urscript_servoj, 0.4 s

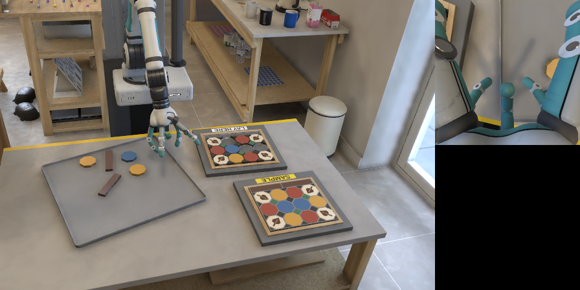R joints -3 5 134 13 23 119, 503 47 68, 32 10 -94, -56 -79 -27, 104, tips 0 -119 127, 111 -36 130, 24 32 147, 12 -17 93, -39 -13 147. Torso joints 511. Base. Camera 1738 -170 969, -78 25 -58, 27 96 6
servoj([-0.0550, 0.0880, 2.3410, 0.2269, 0.3929, 2.0730])
rq_move(88)
set_thumb([0.000, -0.119, 0.127])
set_index([0.111, -0.036, 0.130])
set_middle([0.024, 0.032, 0.147])
set_ring([0.012, -0.017, 0.093])
set_little([-0.039, -0.013, 0.147])
set_torso([0.511])
set_base([0.000, 0.000, 0.0000])

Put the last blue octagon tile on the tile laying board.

servoj([0.1953, 0.0628, 2.3829, 0.2020, 0.4254, 2.0495])
set_thumb([0.000, -0.118, 0.127])
set_index([0.112, -0.036, 0.129])
set_little([-0.040, -0.012, 0.147])
set_base([0.000, 0.000, -0.0002])
